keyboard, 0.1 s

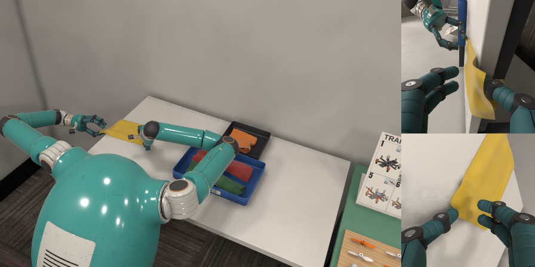R -202 1129 1318, -25 73 63, -27 -68 68, 26, tips 0 -22 146, 12 21 147, -12 21 147. L -403 1146 1400, 97 7 -22, -7 100 2, 25, tips 0 22 145, 12 -21 146, -12 -20 147. Base. Camera 1163, 3 64 77, 100 -5 0

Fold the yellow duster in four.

L> f1 s1 x9
